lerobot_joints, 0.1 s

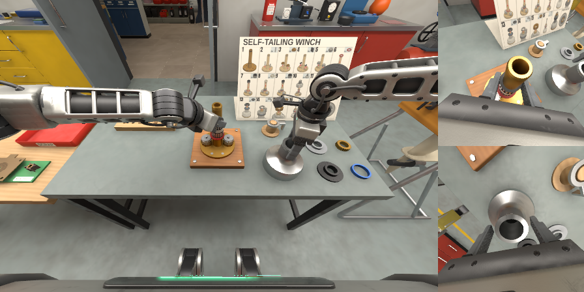R joints 109 51 -121 110 -84 71 -16, 418 -233 109, 0 0 -100, 94 -34 0, 78. L joints 85 36 -98 113 -136 47 56, 499 7 147, 57 -48 -67, -65 -76 0, 42. Torso joints 382. Base. Head 0 50. Camera 117 0 470, 64 0 -77, 0 -100 0
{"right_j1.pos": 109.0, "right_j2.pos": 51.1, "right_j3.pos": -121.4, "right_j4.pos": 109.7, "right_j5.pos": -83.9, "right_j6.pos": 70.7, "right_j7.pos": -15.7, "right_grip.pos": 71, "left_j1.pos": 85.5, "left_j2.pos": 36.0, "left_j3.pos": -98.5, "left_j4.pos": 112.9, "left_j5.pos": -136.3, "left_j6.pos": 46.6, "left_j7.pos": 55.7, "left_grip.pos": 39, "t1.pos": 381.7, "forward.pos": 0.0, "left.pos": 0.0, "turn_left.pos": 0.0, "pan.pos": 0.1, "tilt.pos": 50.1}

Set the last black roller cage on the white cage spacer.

{"right_j1.pos": 109.0, "right_j2.pos": 51.1, "right_j3.pos": -121.4, "right_j4.pos": 109.7, "right_j5.pos": -83.8, "right_j6.pos": 70.7, "right_j7.pos": -15.7, "right_grip.pos": 35, "left_j1.pos": 85.2, "left_j2.pos": 35.9, "left_j3.pos": -98.5, "left_j4.pos": 112.8, "left_j5.pos": -136.6, "left_j6.pos": 46.5, "left_j7.pos": 55.8, "left_grip.pos": 53, "t1.pos": 381.6, "forward.pos": 0.0, "left.pos": 0.0, "turn_left.pos": 0.0, "pan.pos": 0.0, "tilt.pos": 50.0}
